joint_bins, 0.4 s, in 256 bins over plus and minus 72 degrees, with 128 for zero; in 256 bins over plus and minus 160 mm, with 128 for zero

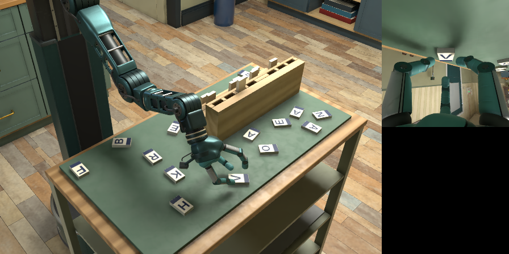R joints -3 46 64 -8 -72 -94, 743 95 906, 45 55 -71, -45 82 36, 51, tips 0 -33 152, 29 17 152, -29 17 153. Torso joints 610. Base. Camera 1337 -547 1776, -60 49 -63, 63 78 0

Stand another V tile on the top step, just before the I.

128 128 126 128 131 128 87 128 128 128 128 128 128 128 128 128 128 128 128 128
